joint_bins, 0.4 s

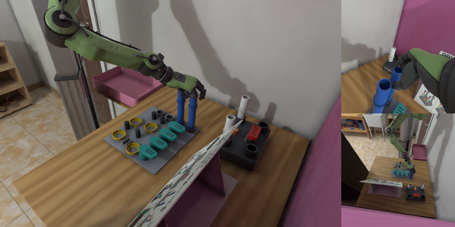R joints -26 51 92 -17 82, 421 -464 193, 39 15 -91, 80 -54 26, 46, tips 15 16 124, 24 77 125, 6 77 125, -10 40 66. Torso joints 934. Base. Camera 170 -1147 662, 18 77 -61, 97 -22 0

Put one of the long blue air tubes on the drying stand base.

137 113 113 134 114 123 128 128 128 128 128 128 128 128 128 128 128 128 128 128 128 128
